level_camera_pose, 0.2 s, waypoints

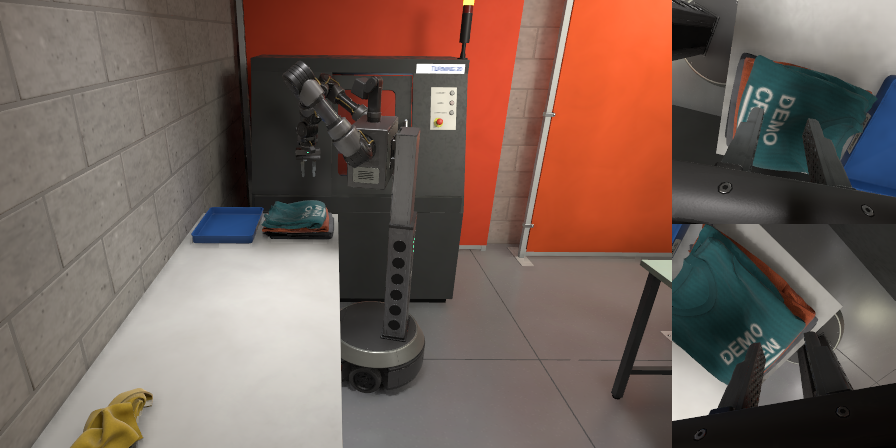R -141 593 2300, 0 100 0, 58 0 81, 38. L -122 599 2021, 1 100 -1, -100 1 -5, 38. Base. Camera 934, 0 39 92, 100 -1 0
R465648825500600500558500581038 L470650755501600499400501495038 B500500500

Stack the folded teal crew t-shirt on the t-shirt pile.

R467648826500600500570500571038 L470649755500600500400500493038
